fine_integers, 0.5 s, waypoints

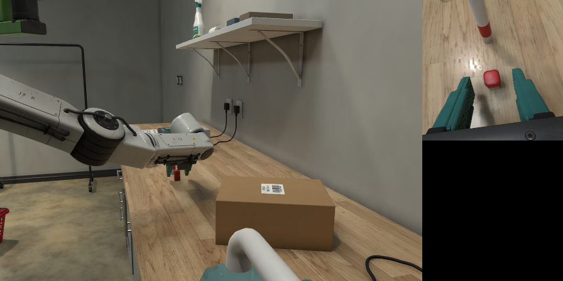R 419 712 36, -48 48 -73, 71 70 0, 50. Camera 1070 -243 361, -47 86 -19, 88 48 0
41871,71212,3621,-9411,-22358,-3663,4965

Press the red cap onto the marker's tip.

41557,71450,2813,-9430,-22354,-3702,4965
